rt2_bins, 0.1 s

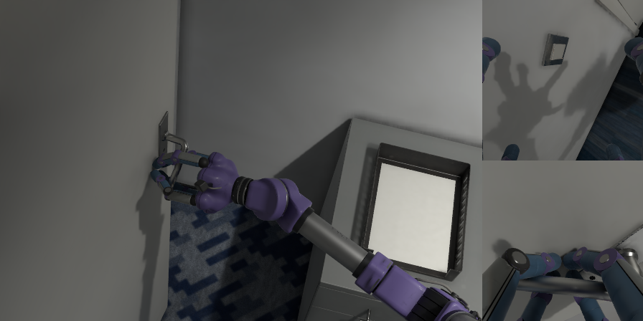R 812 -442 956, 96 15 -23, 13 -99 -9, 15, tips 0 -16 178, 16 -1 178, 1 18 179, -17 0 179. L 474 418 1288, 57 21 -79, -9 -94 -32, 195, tips 0 110 179, 110 0 179, 0 -110 179, -110 0 179. Camera 263 372 2420, 23 -52 -82, -85 -52 9

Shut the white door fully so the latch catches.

0 142 131 128 128 128 130 229 128 127 128 129 129 129 128 128 128 128 128 128 128 128 128 128 128 128 0 128 128 128 128 128 128 128 128 128 128 128 128
